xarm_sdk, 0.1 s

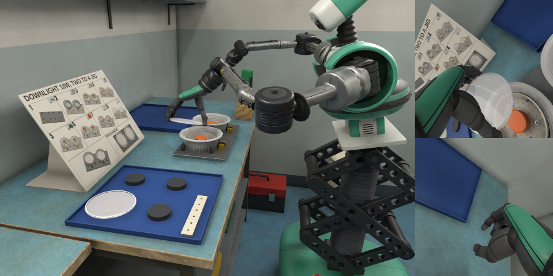R 595 -336 901, 1 -1 -100, 98 -18 1, 18, tips 15 23 124, 15 70 126, 6 44 75, -10 40 66, -21 39 59. L 601 163 884, 7 22 -97, -100 7 -6, 96, tips 15 19 119, 22 -112 121, 4 -111 123, -12 -108 121, -28 -103 103. Base. Camera 279 1168 1229, 22 -91 -36, -97 -24 0
right.set_servo_cartesian([594.9, -335.5, 901.3, 179.3, 0.5, 79.8])
right.set_gripper_position(163)
right.move_thumb(14.9, 23.3, 124.4)
right.move_index(15.4, 69.7, 125.6)
right.move_middle(6.5, 43.7, 74.6)
right.move_ring(-9.7, 39.9, 65.9)
right.move_little(-21.4, 39.3, 59.2)
left.set_servo_cartesian([601.2, 163.2, 884.0, -176.5, 13.2, -93.2])
left.set_gripper_position(850)
left.move_thumb(14.8, 19.0, 119.1)
left.move_index(21.6, -111.6, 121.0)
left.move_middle(4.3, -110.9, 122.9)
left.move_ring(-12.3, -107.9, 121.2)
left.move_little(-28.4, -103.2, 102.9)
base.move(0.0, 0.0, 0.0)

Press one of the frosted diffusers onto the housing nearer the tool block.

right.set_servo_cartesian([595.0, -335.6, 901.1, 179.3, 0.5, 79.8])
right.set_gripper_position(161)
right.move_thumb(15.0, 23.3, 124.5)
right.move_index(15.9, 69.4, 125.5)
right.move_middle(6.5, 43.8, 74.8)
right.move_ring(-9.9, 40.0, 65.6)
right.move_little(-21.0, 39.3, 59.6)
left.set_servo_cartesian([587.5, 109.6, 884.8, -177.0, 15.7, -100.9])
left.move_thumb(12.9, 12.3, 120.3)
left.move_index(21.1, -103.2, 123.7)
left.move_middle(3.9, -106.7, 123.4)
left.move_ring(-12.0, -104.4, 122.0)
left.move_little(-28.3, -103.2, 103.0)
base.move(0.0, -0.1, 0.0)
